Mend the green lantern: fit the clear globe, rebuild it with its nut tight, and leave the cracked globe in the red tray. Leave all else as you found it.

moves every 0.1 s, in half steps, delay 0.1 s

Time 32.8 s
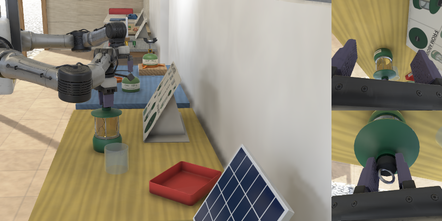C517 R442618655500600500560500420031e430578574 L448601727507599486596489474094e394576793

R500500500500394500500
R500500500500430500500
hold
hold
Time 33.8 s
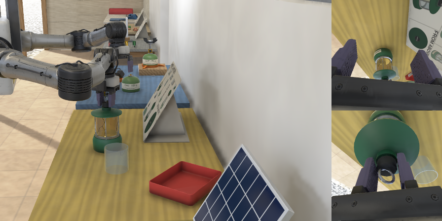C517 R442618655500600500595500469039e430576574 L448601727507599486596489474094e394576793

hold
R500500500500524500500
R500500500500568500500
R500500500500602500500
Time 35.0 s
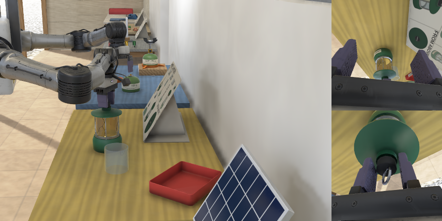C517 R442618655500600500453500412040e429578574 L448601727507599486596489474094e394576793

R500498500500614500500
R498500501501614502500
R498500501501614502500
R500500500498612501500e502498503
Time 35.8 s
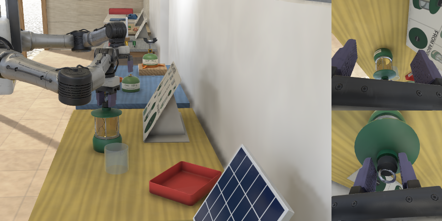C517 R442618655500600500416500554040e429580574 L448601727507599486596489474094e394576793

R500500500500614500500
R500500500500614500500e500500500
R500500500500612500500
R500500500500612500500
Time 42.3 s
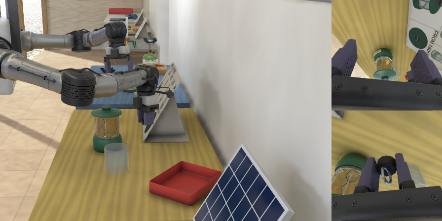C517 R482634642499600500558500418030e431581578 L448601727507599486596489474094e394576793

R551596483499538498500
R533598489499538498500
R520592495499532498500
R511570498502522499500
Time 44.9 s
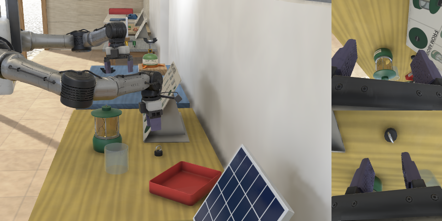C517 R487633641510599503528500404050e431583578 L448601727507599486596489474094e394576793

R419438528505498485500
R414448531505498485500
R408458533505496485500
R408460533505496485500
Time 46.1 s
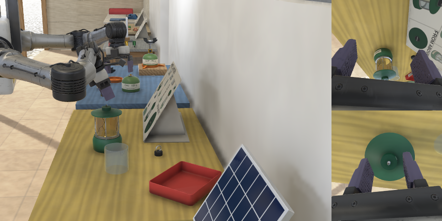C517 R444610656536593513533500406052e426575569 L448601727507599486596489474094e394576793

hold
hold
hold
hold
R500526500
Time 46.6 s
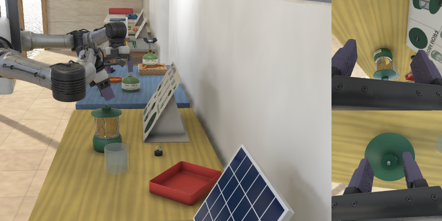C517 R444610656535593512533500406052e426575569 L448601727507599486596489474094e394576793

R500550500
R500554500
R500538500
R502520499
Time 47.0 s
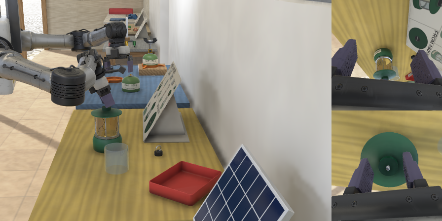C517 R444618656535593512533500406052e426579568 L448601727507599486596489474094e394576793

hold
R500500500
R498500501500500500470
hold
hold
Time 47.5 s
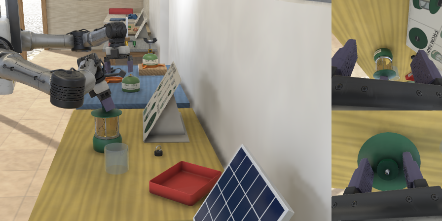C517 R444620656535593512533500406052e425580568 L448601727507599486596489474094e394576793

hold
hold
hold
R500496500
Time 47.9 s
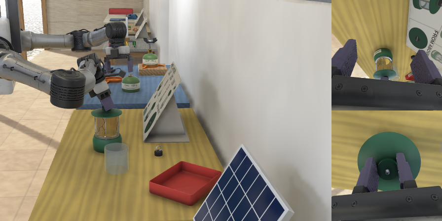C517 R444620656535593512533500406033e425580568 L448601727507599486596489474094e394576793

R500476500
R502450499
R502434499
R496434505500498500500
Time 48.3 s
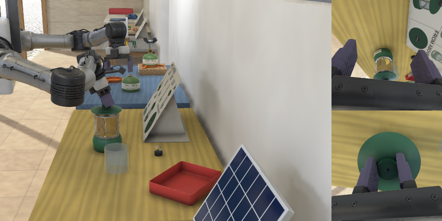C517 R444615656535593512533500406033e426578568 L448601727507599486596489474094e394576793

R477452521500494500500
R456474539500490500500
R435498556500486500500
R425516565500484500500
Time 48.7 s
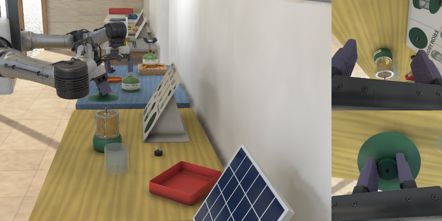C517 R440605660535593514537500407033e429574572 L448601727507599486596489474094e394576793

R424534564500484500500
R429550560501484502500e530530576
R440570551501484502500
R453584538500484500500
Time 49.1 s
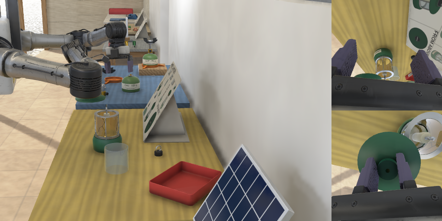C517 R425611673533593518547500412033e436578588 L448601727507599486596489474094e394576793

R465594528500484500500
R473600521500484500500
R482604513500484500500
R489604509501484502500
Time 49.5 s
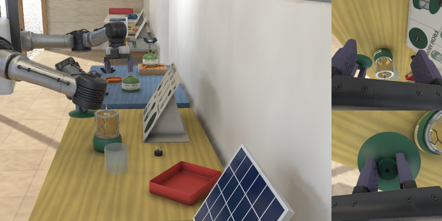C517 R417631680531593521557500418033e437591596 L448601727507599486596489474094e394576793

R493598504501484502500
R497586502500486500500
R498562501
R500538500500496500500
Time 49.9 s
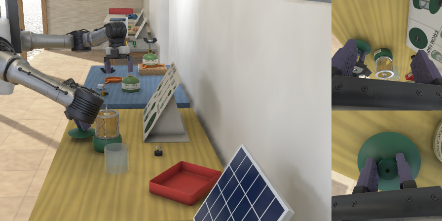C517 R415651681528593525566500425033e432602594 L448601727507599486596489474094e394576793

R502518499
hold
hold
R499502498500500500519
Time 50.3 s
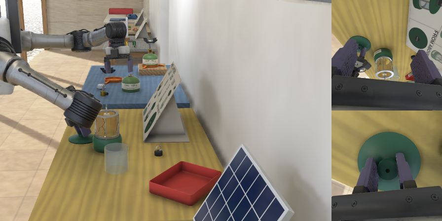C517 R415657681528593525567500426033e431604594 L448601727507599486596489474094e394576793

hold
hold
hold
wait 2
R501498502
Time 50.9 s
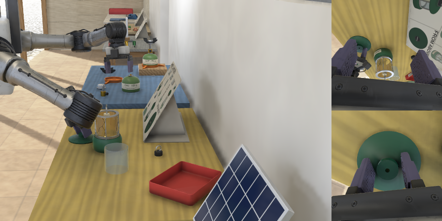C517 R415657681528593525567500426051e431604594 L448601727507599486596489474094e394576793

hold
R500494500
R500470500500502500500
R502438499500504500476
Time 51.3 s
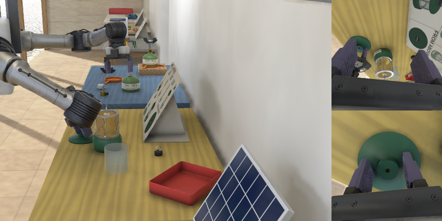C517 R415656681528593525567500426052e431604594 L448601727507599486596489474094e394576793

R507408496500510500500
R511394491500516500500
R519388481500518500500
R528392469500518500500
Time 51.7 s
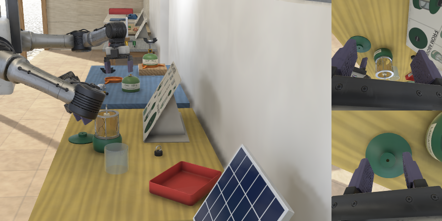C517 R415642680529593524563500423052e435595594 L448601727507599486596489474094e394576793

R542404454500518500500
R554418442498520501500
R564440428498520501500
R572458421500518500500
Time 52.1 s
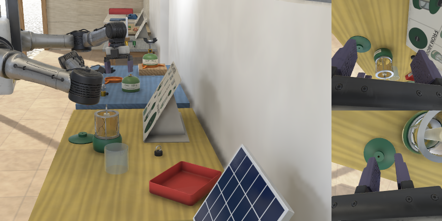C517 R424619671532593519551500414028e435581585 L448601727508599486596489474094e394576793

R577476416500518500500
R577484416500518500500
R568490426499516498500
R554492442499514498500
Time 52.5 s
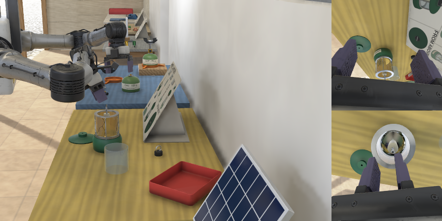C517 R439612654534593515539500408028e424575566 L448601727508599486596489474094e394576793

R531496467
hold
hold
hold
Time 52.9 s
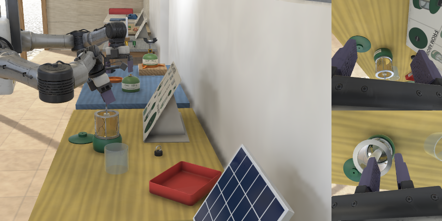C517 R447611646535593512534500406028e419574559 L448601727507599486596489474094e394576793

hold
R500526500
R501554502
R498572501
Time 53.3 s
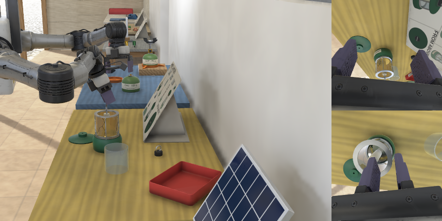C517 R447613646536593512533500406028e419575559 L448601727507599486596489474094e394576793

R498572501
R500558500
R500538500
R500518500
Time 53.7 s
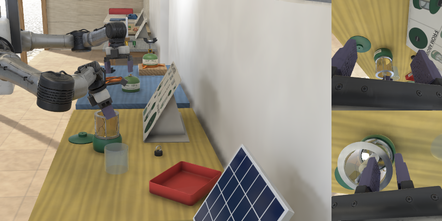C517 R447627646535593512533500406028e418581560 L448601727507599486596489474094e394576793

R500506500
hold
R500500500500500500472
hold
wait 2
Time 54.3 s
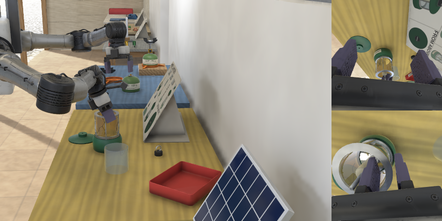C517 R447630646535593512533500406028e418582560 L448601727507599486596489474094e394576793

hold
hold
R500494500
R500472500
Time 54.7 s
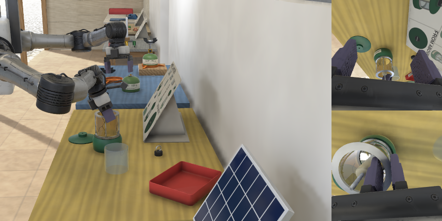C517 R447630646535593512533500406017e418582560 L448601727507599486596489474094e394576793

R500446500
R500428500
R500422500
R500420500
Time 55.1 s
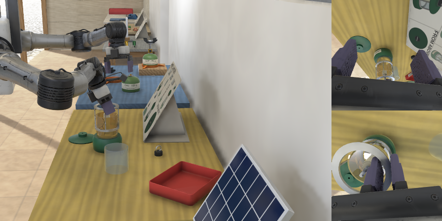C517 R446620646536593512533500406016e418578560 L448601727507599486596489474094e394576793

R502418499501502502500e505458501
R506412494501506502500
R515410486500510500500
R531432470500512500500
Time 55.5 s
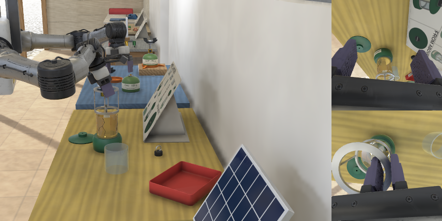C517 R447605646535593512533500405016e419570560 L448601727507599486596489474094e394576793

R548464452500512500500
R561506435500514500500
R567538429500514500500
R569558428499514498500
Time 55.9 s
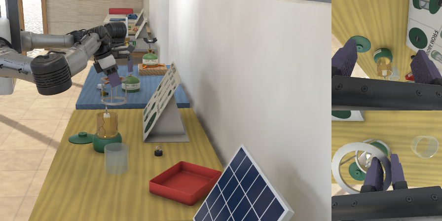C517 R456594636536593509523500403016e416567556 L448601727508599486596489474094e394576793

R567566429499516498500
R563568431499516498500
R565568433500514500500
R563572434500514500500
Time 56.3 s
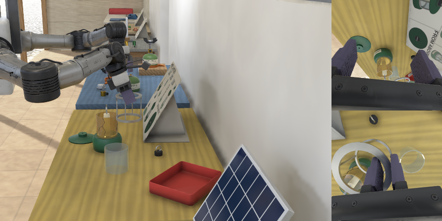C517 R470607622537593504512500401016e410572550 L448601727507599486596489474094e394576793

R560576438501516497500e492516495
R554584442501516497500e497514499
R548590448500514500500
R537592461500514500500
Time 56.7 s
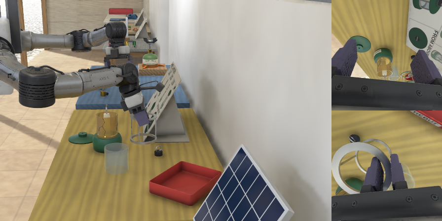C517 R482623608537593501501500400016e408575549 L448601727507599486596489474094e394576793

R525590476500512500500
R512570488499508498500
R503546498
R499522503
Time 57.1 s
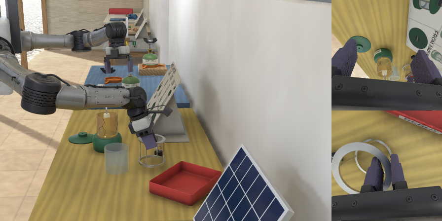C517 R488641602537593497493500400016e410580552 L448601727507599486596489474094e394576793

hold
hold
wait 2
R500500500500502500512
hold
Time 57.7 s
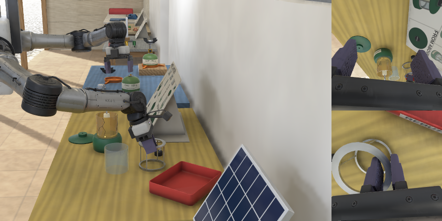C517 R488643602537593497493500400016e410581552 L448601727507599486596489474094e394576793

hold
hold
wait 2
R500486500
R500462500
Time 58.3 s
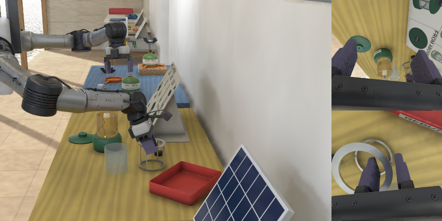C517 R488643602537593497492500400028e410581552 L448601727507599486596489474094e394576793

R498432501500496500500
R494412506500492500500
R486406520500488500540
R472412535500486500540
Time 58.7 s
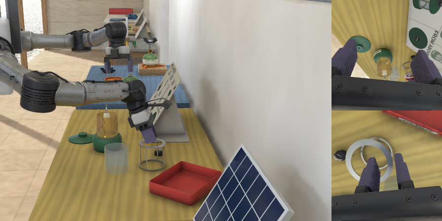C517 R487631602537593498494500400028e409578550 L448601727507599486596489474094e394576793

R457428552501484502540
R446446565501484502540
R437464573500486500540e508488505
R434480580500486500540e513492511
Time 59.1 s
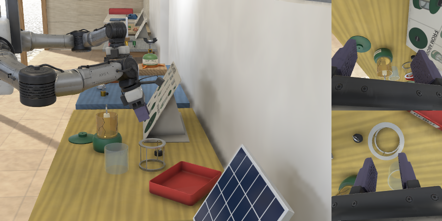C517 R481616610537593502504500400039e409574550 L448601727507599486596489474094e394576793

R432490581500484500540e519498516
R432498581501484502532e525500522
R432498581501484502500
R432496581501484502500
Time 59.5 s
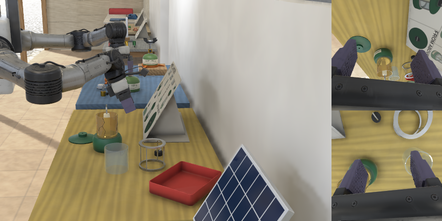C517 R465612629537593506516500401079e412573553 L448601727507599486596489474094e394576793

R430498582500484500500
R430500582500486500500
R437498573501486502500
R448498562501488502500
